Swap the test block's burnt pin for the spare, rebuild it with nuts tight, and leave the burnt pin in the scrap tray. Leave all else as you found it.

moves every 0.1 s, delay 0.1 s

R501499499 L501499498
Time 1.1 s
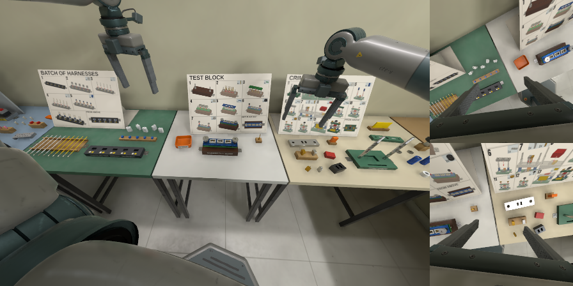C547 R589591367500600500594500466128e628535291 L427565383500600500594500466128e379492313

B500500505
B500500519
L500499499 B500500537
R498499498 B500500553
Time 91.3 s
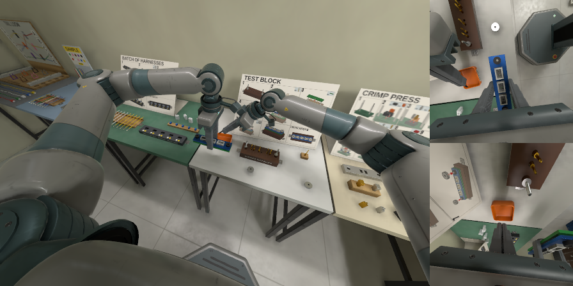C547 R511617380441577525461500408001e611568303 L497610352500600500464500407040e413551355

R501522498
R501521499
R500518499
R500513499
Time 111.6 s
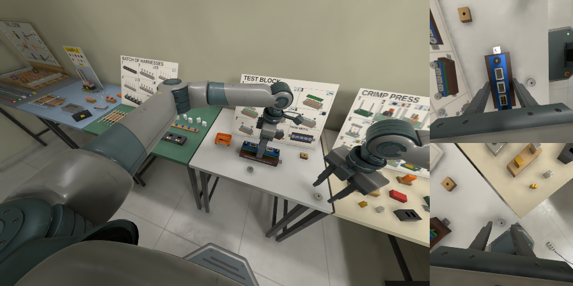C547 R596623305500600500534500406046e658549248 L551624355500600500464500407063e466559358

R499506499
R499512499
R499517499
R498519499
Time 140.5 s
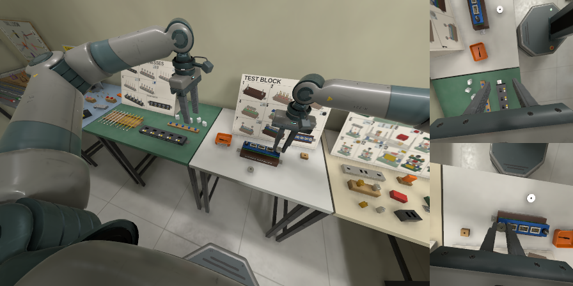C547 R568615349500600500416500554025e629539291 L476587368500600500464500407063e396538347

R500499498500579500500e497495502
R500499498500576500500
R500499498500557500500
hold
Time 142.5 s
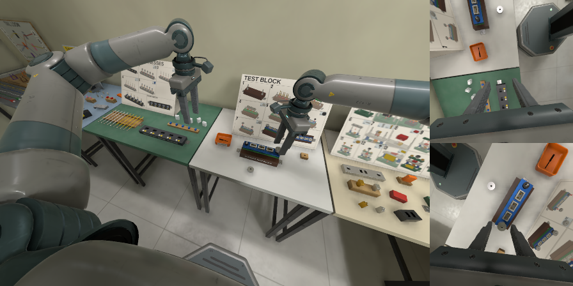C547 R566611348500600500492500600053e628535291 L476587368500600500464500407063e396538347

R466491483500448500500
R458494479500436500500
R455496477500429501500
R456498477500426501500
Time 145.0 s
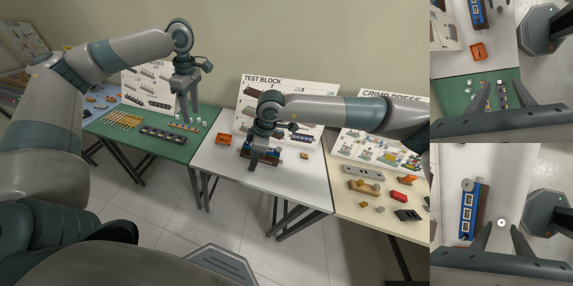C547 R538622335500600500470500405053e616547302 L476587368500600500464500407063e396538347

R500524498
R500522498
R500519498
R500513499
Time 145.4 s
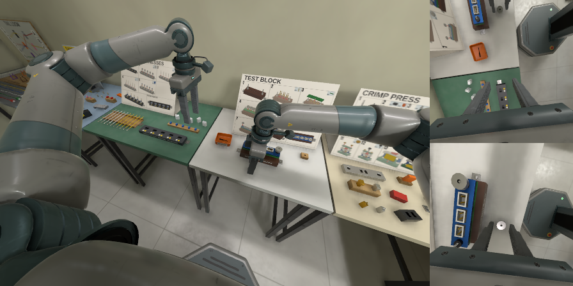C547 R538629335500600500470500405045e615552302 L476587368500600500464500407063e396538347

R500509499
hold
hold
hold
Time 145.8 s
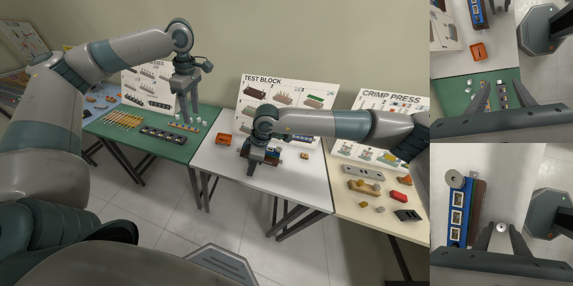C547 R538632335500600500470500405045e615553302 L476587368500600500464500407063e396538347

R501499499500500500468
hold
hold
hold
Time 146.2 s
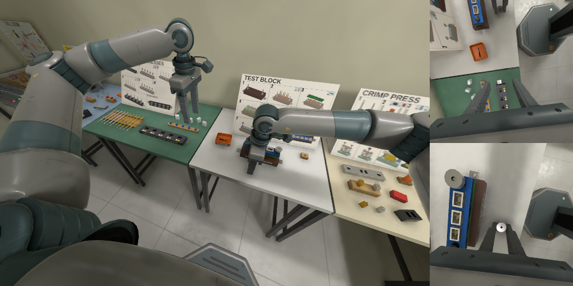C547 R538632335500600499470500405026e615553302 L476587368500600500464500407063e396538347

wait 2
R500495498501493500500
R500490498501483501500e501492500
R500480499500466501500
R500471499500451501500
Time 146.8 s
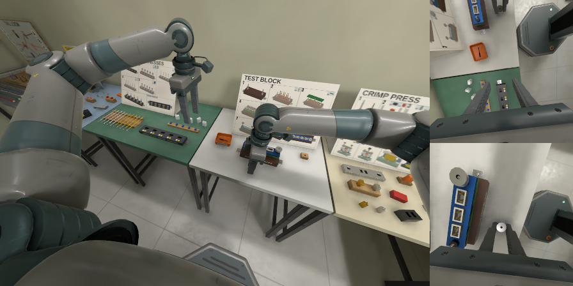C547 R538630335500600500483500401026e616551302 L476587368500600500464500407063e396538347

R500464502500438500500
R500462505500431500500
R500464512500428500500
R499468520500427500500
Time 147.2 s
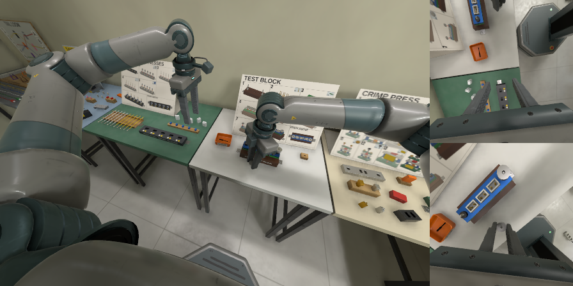C547 R538620337500600500549500413026e615545302 L476587368500600500464500407063e396538347

R498474529500429500500
R497479536500431500500
R496483541500432500500
R497485545500433500500
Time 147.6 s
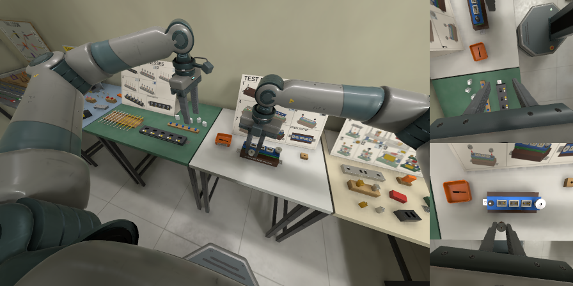C547 R537613347500600499595500468026e611543305 L476588368500600500464500407063e396538347

R497488543501439500500e475498513
R498492538501448500500e479498510
R498497528501462500500
R499501517501476500500
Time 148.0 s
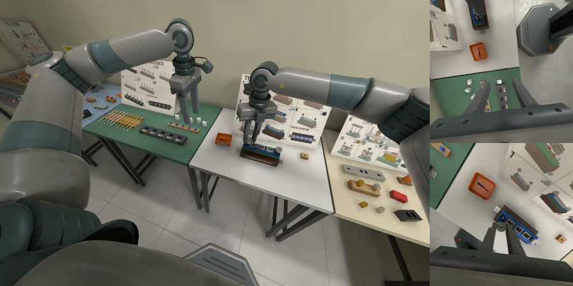C547 R536609359500600499597500526026e604542308 L476587368500600500464500407063e396538347

R500503508501487500500
R500504503
hold
R500501499
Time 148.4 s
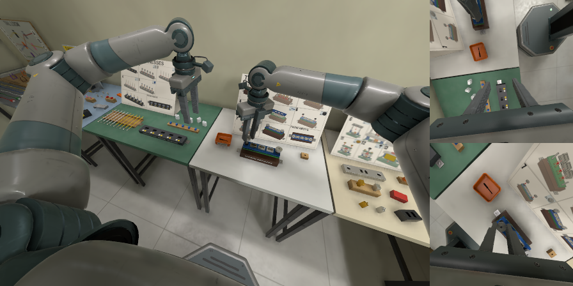C547 R536611361500600500593500537026e603543309 L476587368500600500464500407063e396538347

hold
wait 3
R501501498
R501504498
R501506498
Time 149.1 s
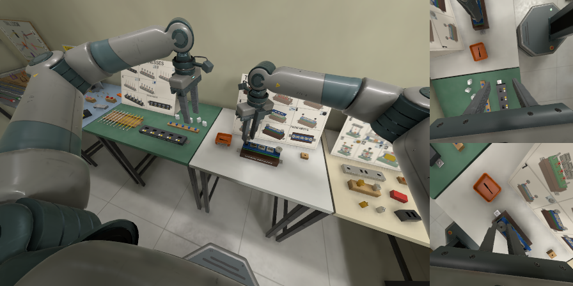C547 R536611361500600500593500537026e603543309 L476587368500600500464500407063e396538347

R501507498
R501507499
R501507499
hold
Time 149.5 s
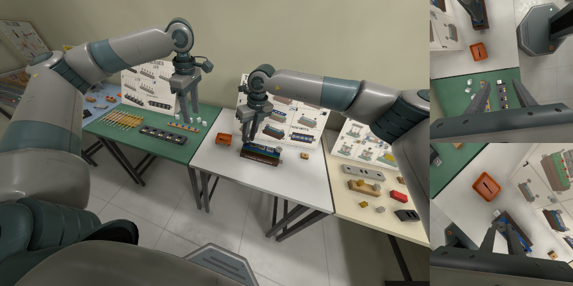C547 R536613361500600500593500537026e603545309 L476587368500600500464500407063e396538347

hold
hold
hold
hold
R500500499500523500500
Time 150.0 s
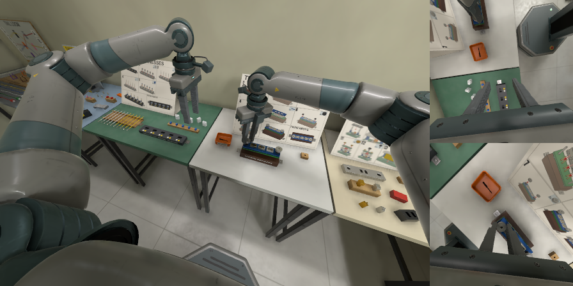C547 R536614361500600500593500537026e603545309 L476587368500600500464500407063e396538347

R500500499500546500500
R500500499500566500500
R501500499501575500500
R501500499501578500500
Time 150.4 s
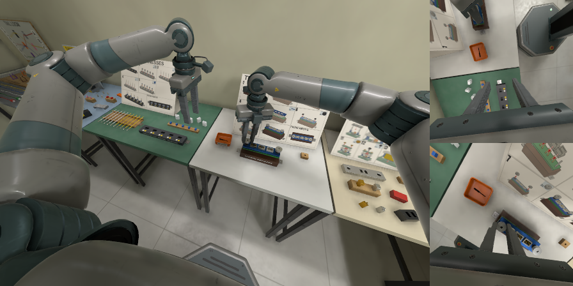C547 R536614361500600500600500493026e603545309 L476587368500600500464500407063e396538348

R501500499500579500500
R501500499500579500500
R501500499500580500500
R501500499500580499500
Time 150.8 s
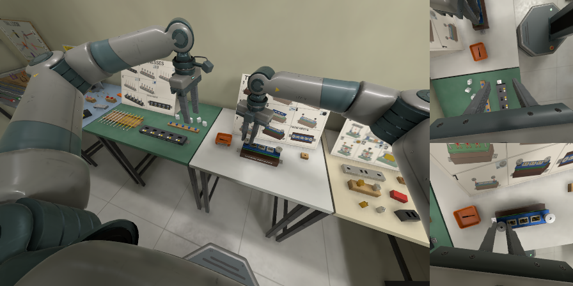C547 R536614361500600500562500422026e603544309 L476587368500600500464500407063e396538347

R502500498500580499500e497493501
R502500498500579499500
R502500498500579500500
R502500498500579500500
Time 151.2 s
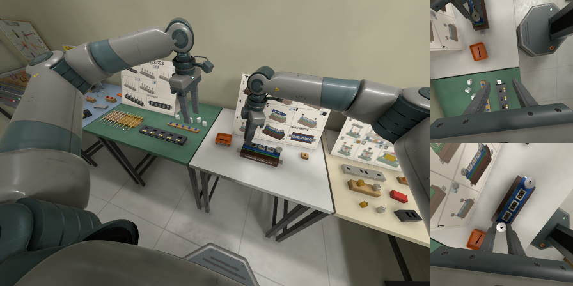C547 R536614361500600500483500401026e603542308 L476587368500600500464500407063e396538347

R502500498500580500500
R502500497499580500500
R502500497499580499500
R501500497499579499500
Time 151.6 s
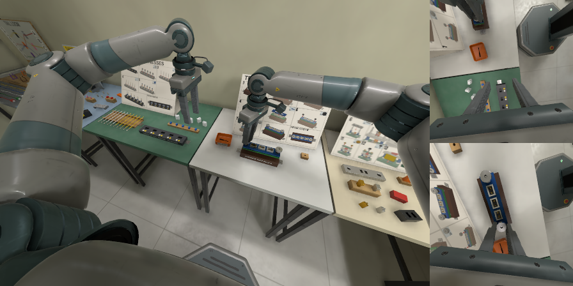C547 R536615361499600501416500446026e603541308 L476587368500600500464500407063e396538347

R501500497499579499500
R501500497500579500500
R501500497500579500500e498493500
R501500497500579500500
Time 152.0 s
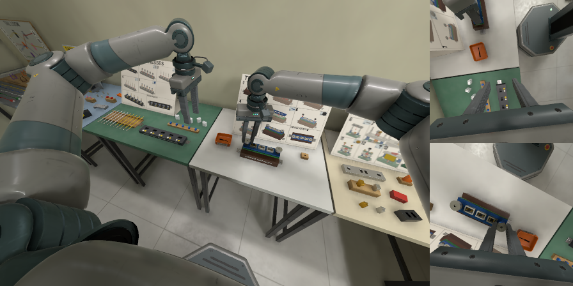C547 R536615361500600501404500527026e603539308 L476587368500600500464500407063e396538347

R501500497499579500500
R500500497499580500500
R500500497499572500500
R500500497500533500500
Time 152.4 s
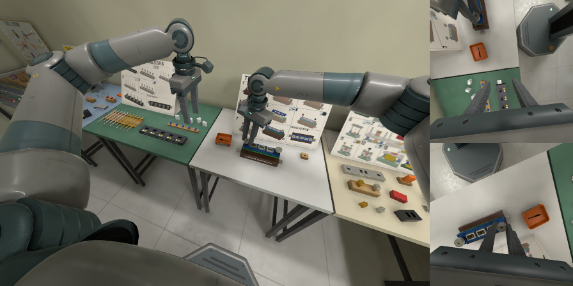C547 R536615361500600500455500589026e602536308 L476587368500600500464500407063e396538347

R500500497500488500510
R500500497500450500500
R500500498499431500500
R500499499500424500500
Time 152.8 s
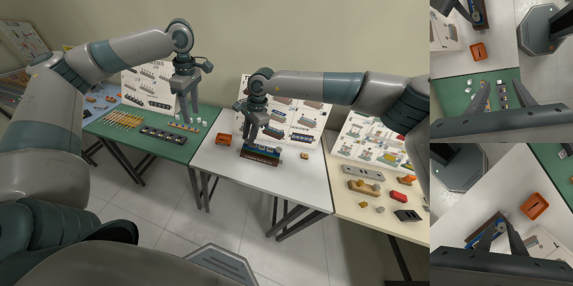C547 R536615361500600500449500586036e602538308 L476587368500600500464500407063e396538347

R500499499500422500500
R500498499500421500500e499506501
R501499499500420500500
R501499499500420500500
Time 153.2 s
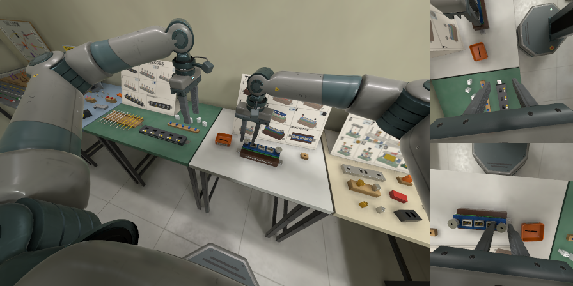C547 R536615361500600500402500522036e602539308 L476587368500600500464500407063e396538347

R501499499500420501500
R501499499500421501500
R500498499500421501500
R500499499500421500500
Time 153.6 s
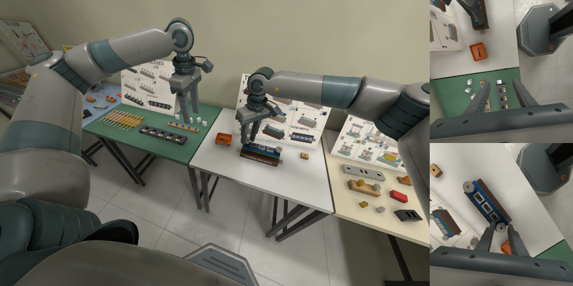C547 R536615361500600500419500442036e603541308 L476587368500600500464500407063e396538347

R500499499500421500500
R500499499500421500500
R501499499500421500500e499505501
R501499499500420500500
